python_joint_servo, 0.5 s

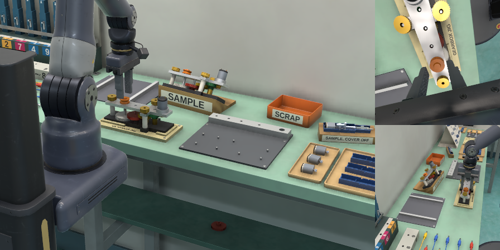R joints -8 20 112 0 49 99, 384 48 99, 0 0 -100, -100 0 0, 37. Torso joints 561. Base. Camera -1055 -851 782, 82 39 -42, 44 -90 1
arm.servo_j([-0.148, 0.343, 1.950, -0.005, 0.847, 1.721])
arm.gripper.move(0.037)
torso.move(0.561)
base.move(0.000, 0.000, 0.000)

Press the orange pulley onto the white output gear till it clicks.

arm.servo_j([-0.161, 0.145, 1.948, -0.004, 1.048, 1.733])
